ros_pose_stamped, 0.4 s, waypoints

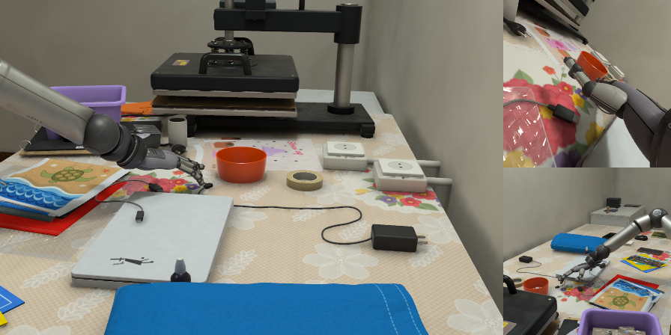R 500 -471 12, 28 17 -94, 93 -29 23, 49, tips 87 48 61, 22 116 87, 3 104 102, -12 101 98. Camera 5 -1340 430, 59 72 -35, 78 -63 2
pose: {position: {x: 0.5001, y: -0.4706, z: 0.0123}, orientation: {x: 0.785, y: 0.597, z: 0.165, w: 0.018}}
gripper: {position: 0.0495}
thumb: {thumb_x: 0.0866, thumb_y: 0.0478, thumb_z: 0.0609}
index: {index_x: 0.0218, index_y: 0.1162, index_z: 0.0866}
middle: {middle_x: 0.0033, middle_y: 0.1036, middle_z: 0.1023}
ring: {ring_x: -0.0120, ring_y: 0.1012, ring_z: 0.0982}

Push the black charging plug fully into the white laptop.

pose: {position: {x: 0.5349, y: -0.4847, z: 0.0426}, orientation: {x: 0.902, y: 0.427, z: 0.052, w: 0.044}}
gripper: {position: 0.0494}
thumb: {thumb_x: 0.0867, thumb_y: 0.0476, thumb_z: 0.0610}
index: {index_x: 0.0217, index_y: 0.1163, index_z: 0.0857}
middle: {middle_x: 0.0033, middle_y: 0.1037, middle_z: 0.1028}
ring: {ring_x: -0.0119, ring_y: 0.1010, ring_z: 0.0983}
